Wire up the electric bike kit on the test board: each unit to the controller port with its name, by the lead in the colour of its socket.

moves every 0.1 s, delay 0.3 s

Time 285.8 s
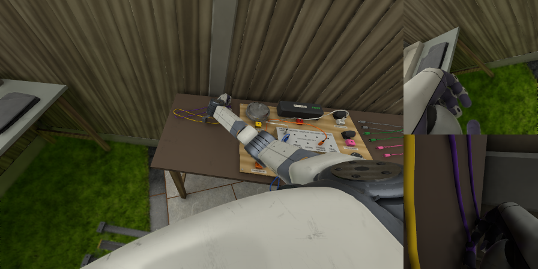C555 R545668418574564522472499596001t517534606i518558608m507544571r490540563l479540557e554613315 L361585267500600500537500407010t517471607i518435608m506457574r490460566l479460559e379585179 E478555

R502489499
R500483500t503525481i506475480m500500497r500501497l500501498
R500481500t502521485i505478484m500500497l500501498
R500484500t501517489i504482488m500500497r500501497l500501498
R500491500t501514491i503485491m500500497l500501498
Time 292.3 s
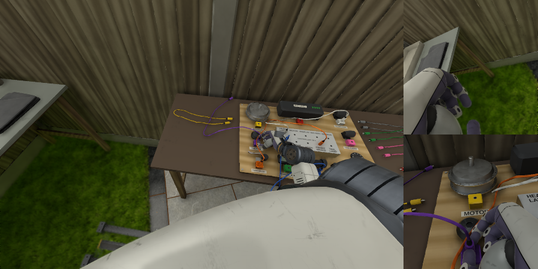C555 R570659351441575529549504587001t518536606i518559609m507546562r490543556l478542551e583626233 L361585267500600500537500407010t517471607i518435608m506457574r490460566l479460559e379585179 E478555

R499507498499506501500e491502497
hold
hold
R499504499t504527480i507472478e502499500
R499502500t503524484i506475482r500501499e507497500
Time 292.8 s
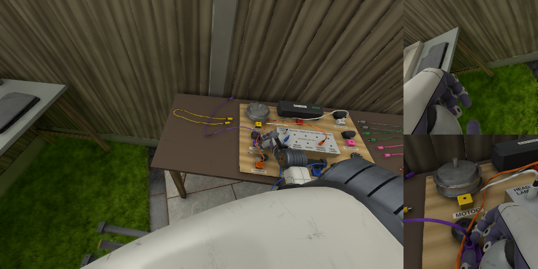C555 R570659351447575540563504577001t518536606i518559609m507546562r490543556l478542551e578627230 L361585267500600500537500407010t517471607i518435608m506457574r490460566l479460559e379585179 E478555

R499500500t502520487i504478485l500501499e510496500
R499499500t502516490i504482489m500500499e509497500
Rt501513493i503485492e506498500
R499498499t501511494i503487493m500499500l500500501
R499499499t501510495i502488494
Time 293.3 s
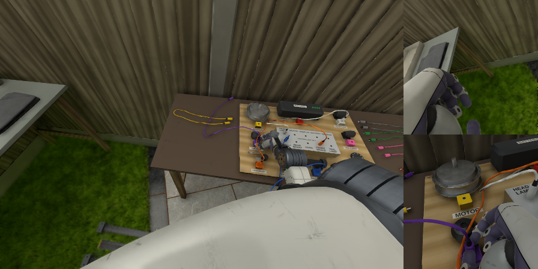C555 R570659351447575539564505577001t518536607i518558609m507546562r490543555l478542550e580626230 L361585267500600500537500407010t517471607i518435608m506457574r490460566l479460559e379585179 E478555

Rt501509495i499489494r500500501
Ri497491494m500500501
Rt502507496i502490494
hold
Rl501499500
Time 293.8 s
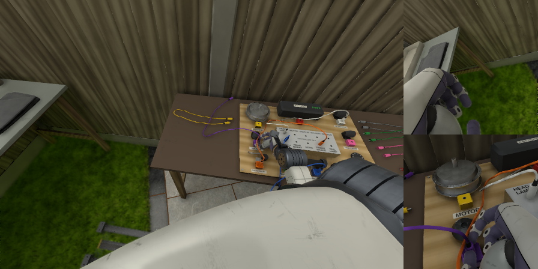C555 R570658351447575539564505577001t516535607i518558610m507545562r490544555l477543551e582625230 L361585267500600500537500407010t517471607i518435608m506457574r490460566l479460559e379585179 E478555

hold
Rt500504498i500495497
Rt500501500i500499500l499501500e505498500
Rt500498500i500502500
Rt500495500i500504500
Rt500495501i500504500
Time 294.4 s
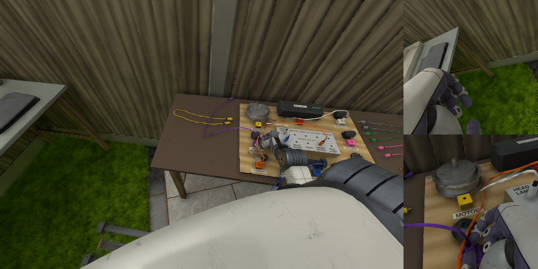C555 R570659351447575539564505577002t517535607i519558609m507545563r490544556l478542551e582625229 L361585267500600500537500407010t517471607i518435608m506457574r490460566l479460559e379585179 E478555

Rt500498500
Ri500502499m500499505r500498503l501498503
Rt501501499i499500498m500499506r500499503l502497505
Rm500500506r500499505l502497504e504498501
Rm500500506r500499503l501499504
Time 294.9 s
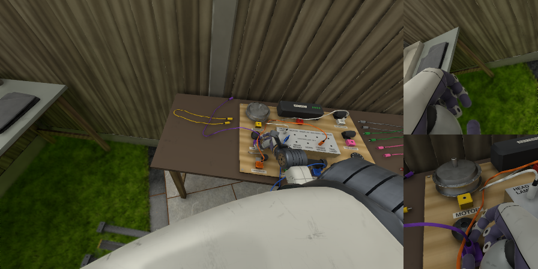C555 R570659351447575539564505577008t517531607i519563610m507545563r490543556l477543551e583625229 L361585267500600500537500407010t517471607i518435608m506457574r490460566l479460559e379585179 E478555

R503495497m500500505r500497504l500500504e511494497
R509486492r500499504
R515477490r500499503
R517470492500498498500m500500501r500500502
R513465500499496494500
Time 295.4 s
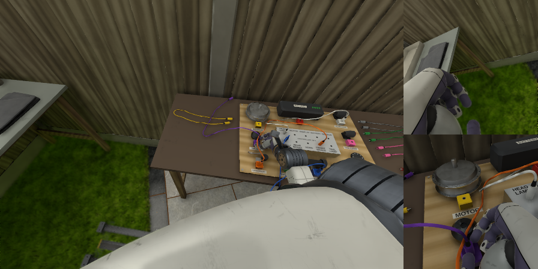C555 R570657350447575539564505577007t518531606i518563608m507544573r490540563l478539558e585624229 L361585267500600500537500407010t517471607i518435608m506457574r490460566l479460559e379585179 E478555

R506461511498493489500
R498461520497491486500
R492465523496490484500e524498546
R487473522496489483500r500500501e520498549
R482479519496489483500e517496549
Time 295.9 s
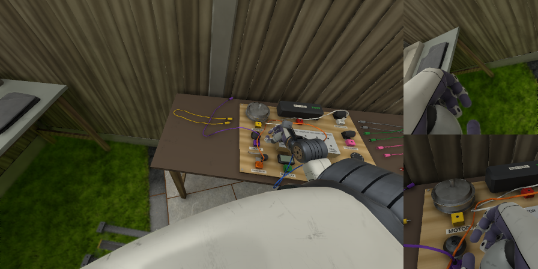C555 R576642350452581535559500581007t518532606i518563608m507544574r490540565l478540559e596618230 L361585267500600500537500407010t517471607i518435608m506457574r490460566l479460559e379585179 E478555

R480484517496490483500
R478488515496490483500
R476491515496489483500
R476493515496489483500
R476495516497490483500
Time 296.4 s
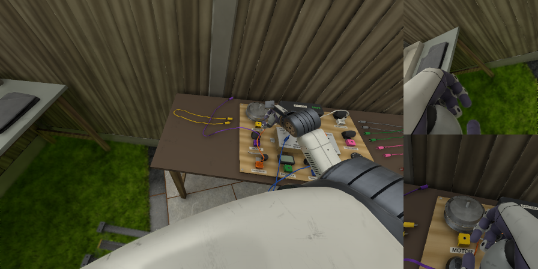C555 R569630359473594522542492590007t518532606i518563608m507544574r490540566l478540559e606616253 L361585267500600500537500407010t517471607i518435608m506457574r490460566l479460559e379585179 E478555

R476498516497490484500
R476500517496490484500
R476502518496490483500
R477504520496489483500
R477507521496489484500
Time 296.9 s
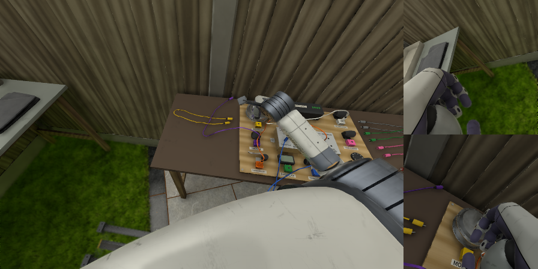C555 R559628366498599513523488597007t518532606i518563608m507544574r490540566l478540559e608612276 L361585267500600500537500407010t517471607i518435608m506457574r490460566l479460559e379585179 E478555

R477510522496489484500
R476514522497490483500
R478521521497490483500
R479529520497491485500
R482535517497491487500
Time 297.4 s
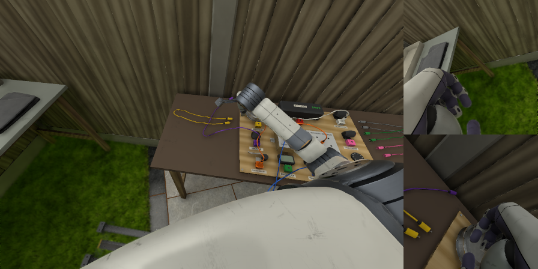C555 R548631376525597508502492600007t518532606i518563608m507544574r490540566l478540559e599610296 L361585267500600500537500407010t517471607i518435608m506457574r490460566l479460559e379585179 E478555

R486539513498493490500
R489538510498494492500
R492532508499496494500e488504503
R494522505499497496500e492501503
R497511502
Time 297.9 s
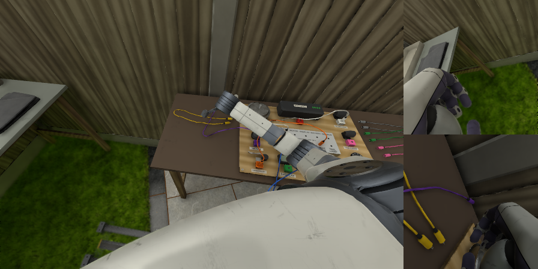C555 R540647385545589508486498599007t518532606i518563608m507544574r490540566l478540559e587612304 L361585267500600500537500407010t517471607i518435608m506457574r490460566l479460559e379585179 E478555

hold
R501500500501500500500
hold
hold
R499504500500501496500t500498500i500502500
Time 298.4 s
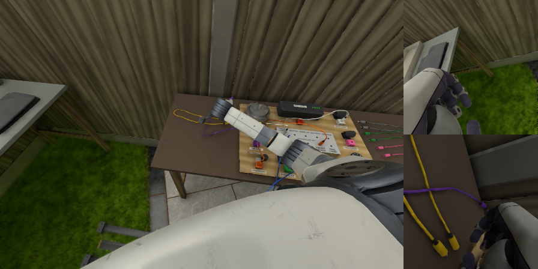C555 R539654387549587508483500599007t518532606i518563608m507544574r490540566l478540559e583613306 L361585267500600500537500407010t517471607i518435608m506457574r490460566l479460559e379585179 E478555

R499509500501501492500
R499514499502502488500i500501500
R499517499502502485500
R499518499502502484500
R499518499502502484500
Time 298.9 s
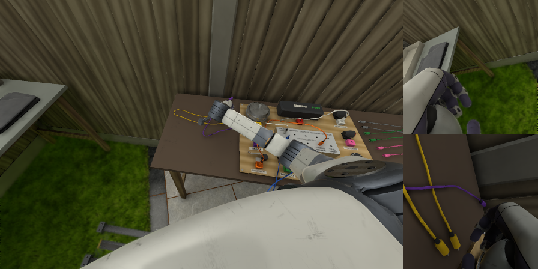C555 R539656387555583509484500599009t518530606i518565608m507544574r490540566l478540559e581614306 L361585267500600500537500407010t517471607i518435608m506457574r490460566l479460559e379585179 E478555

R500518499502501487500
R500518499502501491500
R500516500
R500514500
R500509500500500500500
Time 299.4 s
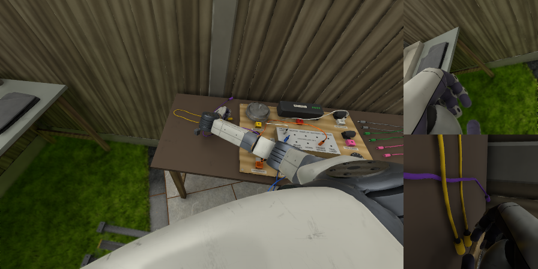C555 R539665386574566509487501599010t518530606i518565608m507544574r490540566l478540559e572617307 L361585267500600500537500407010t517471607i518435608m506457574r490460566l479460559e379585179 E478555

hold
hold
Rt501499501
hold
hold
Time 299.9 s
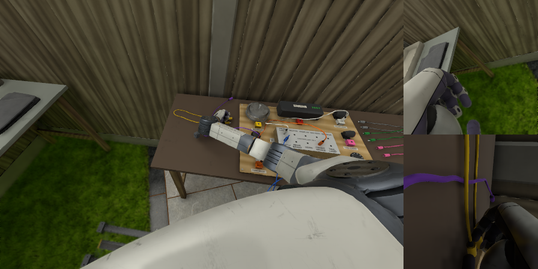C555 R539668387576564510488499599009t517530606i518565608m507544574r490540566l478540559e569618307 L361585267500600500537500407010t517471607i518435608m506457574r490460566l479460559e379585180 E478555

hold
Rt501504501i501495500
hold
Rt501504500
R501504499t501503500i501495500
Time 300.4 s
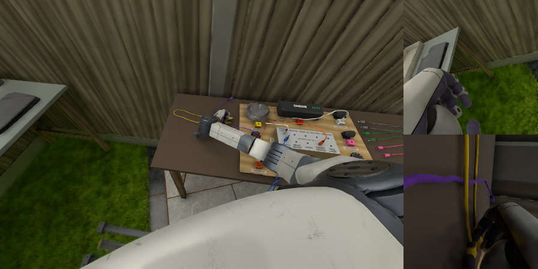C555 R539668387576565510488499599009t517530606i518565608m507544574r490540566l478540559e569618307 L361585267500600500537500407010t517471607i518435608m506457574r490460566l479460559e379585179 E478555

R501504499i501495500
Rt501498500i501495500
Rt501496500i501494500
Rt501509495i502489494m500500499r500501498l501500499
Rt503522487i505480485m500500497r500500497l501500498
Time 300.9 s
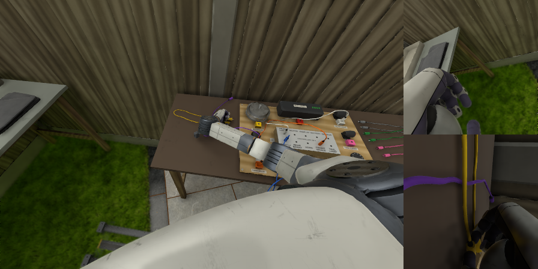C555 R539668387576565510488499599003t517534607i518560609m507544574r490540566l478540559e569618307 L361585267500600500537500407010t517471607i518435608m506457574r490460566l479460559e379585179 E478555

Rt504530480i506475479r500500497l501500497
R501502499m500500497r500500497
R501499499i507474478m500500497r500500497l500500498
R502495499t505529478i507473477m500500497r500500497l500500498
R501489500m500500497r500500497l500500498
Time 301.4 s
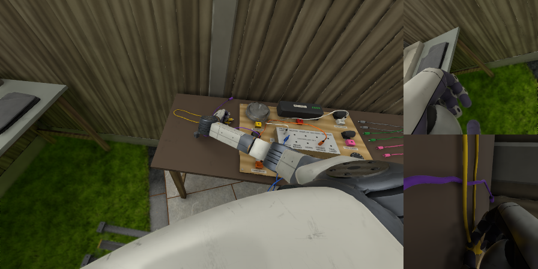C555 R539668387576565510487499599001t517535606i518558608m507544571r490540563l479540557e569618307 L361585267500600500537500407010t517471607i518435608m506457574r490460566l479460559e379585180 E478555

R501483500t504526481i506475480m500500497r500500497l500501498
R500480500t502523484i505477484m500500497l500501498
R500483500t501519488i504481488m500500497r500501497l500501498
Rt501515491i503484491m500500497l500501498
Ri503484490m500500497r499501498l500501498
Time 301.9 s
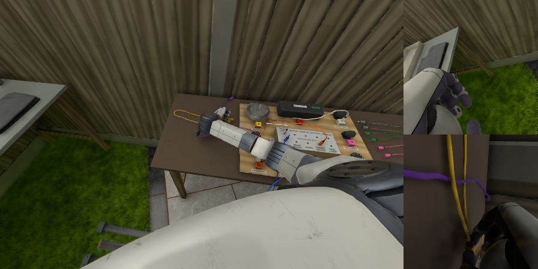C555 R540663386576565510487500599001t519535607i518558609m507544566r491540559l479540553e570617307 L361585267500600500537500407010t517471607i518435608m506457574r490460566l479460559e379585179 E478555

hold
Rm500501499r499502500
R500498500
R503490499502503504500
R507480498504505508500e513496500
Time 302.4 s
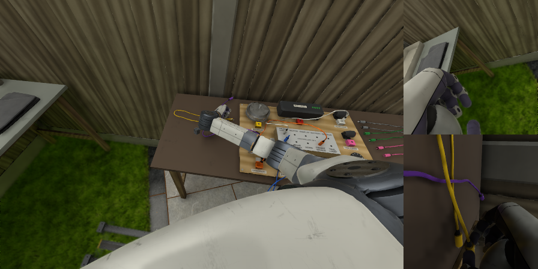C555 R540660386576565510487500599001t518535607i519558609m507544562r490541556l478542551e572616307 L361585267500600500537500407010t517471607i518435608m506457574r490460566l479460559e379585179 E478555

R511470497507508512500e518495499
R512465496508510513500
R514466496509511514500
R514469496509511515500m500500501r500501499
R514475496509511515500
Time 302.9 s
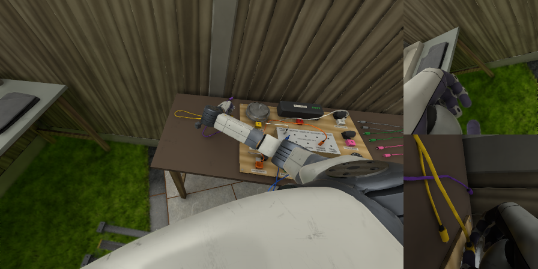C555 R542652386568572509496492600001t518535607i519558609m507545562r490543556l478542551e576615307 L361585267500600500537500407010t517471607i518435608m506457574r490460566l479460559e379585179 E478555

R515480495509511515500
R516484495509511515500
R516488495509511515500
R516491495509511515500
R516494495509511514500
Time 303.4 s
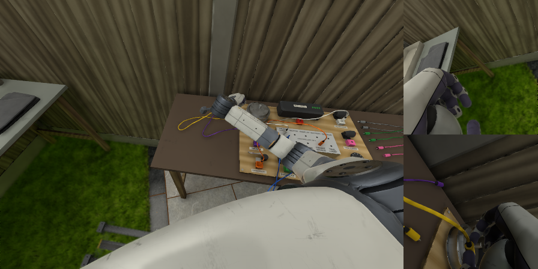C555 R548639383549586510518479596001t518535607i519558609m507545563r490543556l478542550e584615303 L361585267500600500537500407010t517471607i518435608m506457574r490460566l479460559e379585179 E478555

R516495495509511514500e513503485
R516497495510511515500
R515498495510511515500
R516499495509511515500
R516500495509510515500
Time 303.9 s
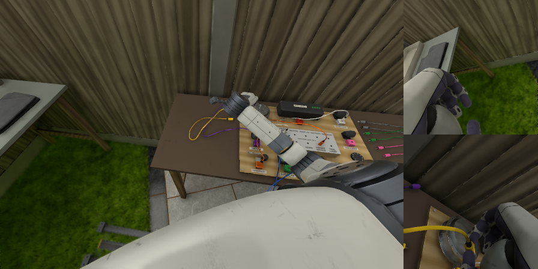C555 R555635381529594517542472586001t518535607i519558609m507545563r490543556l478542550e590616296 L361585267500600500537500407010t517471607i518435608m506457574r490460566l479460559e379585179 E478555

R516502495509511515500
R516504494509511514500
R516505494509511515500
R517506495510511515500
R517507495510511515500
